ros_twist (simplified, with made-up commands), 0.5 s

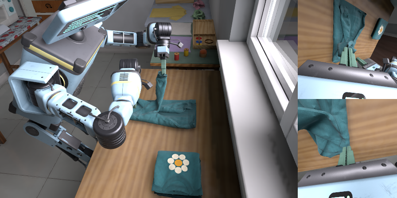R 381 -90 104, -1 2 -100, -3 -100 -2, 2. L 506 84 177, 5 -55 -83, -3 -83 55, 2. Base. Camera 605 -885 798, -15 76 -63, 99 14 -6

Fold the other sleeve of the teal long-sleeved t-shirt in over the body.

right_twist: {linear: {x: -0.074, y: 0.129, z: -0.070}, angular: {x: -0.07, y: -0.01, z: 0.04}}
right_gripper: {position: 0.006}
left_twist: {linear: {x: 0.000, y: 0.000, z: 0.000}, angular: {x: 0.00, y: 0.00, z: 0.00}}
left_gripper: {position: 0.000}
cmd_vel: {linear: {x: 0.000, y: 0.000}, angular: {z: 0.000}}
